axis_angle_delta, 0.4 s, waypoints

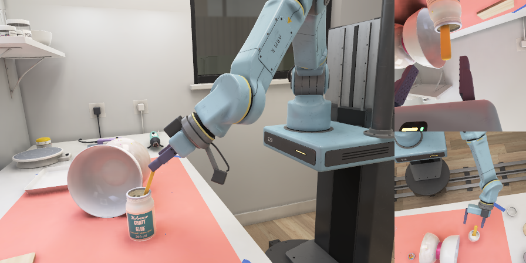R 648 322 912, 75 -29 -60, 36 93 1, 72. Camera 697 818 1078, -25 -94 -21, -96 27 -5

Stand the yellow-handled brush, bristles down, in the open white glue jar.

position: -4.1 2.3 6.5
